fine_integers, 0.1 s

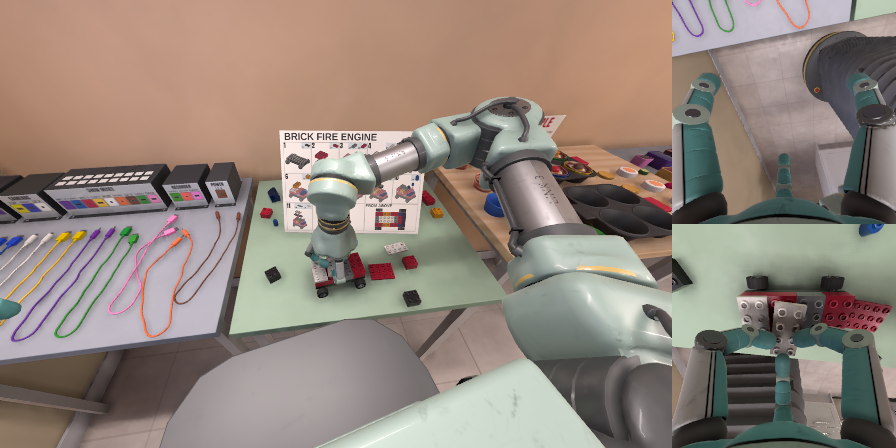R 392 -113 74, 0 0 -100, -55 -84 0, 22, tips 0 -18 132, 18 9 133, -17 8 132. L 299 368 290, 0 0 -100, 17 -98 0, 142, tips 0 82 147, 71 -41 147, -71 -41 147. Base. Head -18 45. Camera 102 -24 527, 67 -22 -71, -31 -95 0
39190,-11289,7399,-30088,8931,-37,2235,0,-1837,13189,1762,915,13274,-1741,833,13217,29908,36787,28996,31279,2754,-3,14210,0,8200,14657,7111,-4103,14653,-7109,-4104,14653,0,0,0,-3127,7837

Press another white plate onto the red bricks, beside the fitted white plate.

39248,-11251,7397,-30272,8485,-235,777,0,-1666,13097,1454,727,13074,-1477,752,13063,29905,36793,28997,31280,2753,-7,14210,0,8202,14656,7111,-4103,14652,-7108,-4104,14653,-4,7,3,-3117,7838
